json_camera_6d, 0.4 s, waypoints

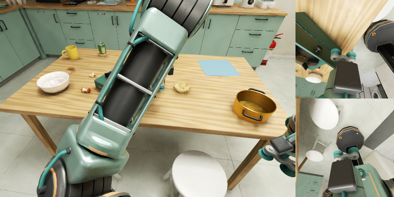R 307 151 371, 0 76 65, 61 52 -60, 40. L 58 -59 697, 0 76 65, 5 65 -76, 40. Camera 566, 0 -76 -65
{"right": {"position": [0.307, 0.151, 0.371], "rotation": [0.795, -0.393, 0.463, 0.607, 0.515, -0.605], "gripper": 0.040}, "left": {"position": [0.058, -0.059, 0.697], "rotation": [0.999, -0.030, 0.037, 0.047, 0.647, -0.761], "gripper": 0.040}}

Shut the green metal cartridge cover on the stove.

{"right": {"position": [0.307, 0.152, 0.370], "rotation": [0.795, -0.393, 0.462, 0.607, 0.515, -0.605], "gripper": 0.040}, "left": {"position": [0.051, -0.063, 0.701], "rotation": [0.999, -0.034, 0.036, 0.050, 0.650, -0.758], "gripper": 0.040}}
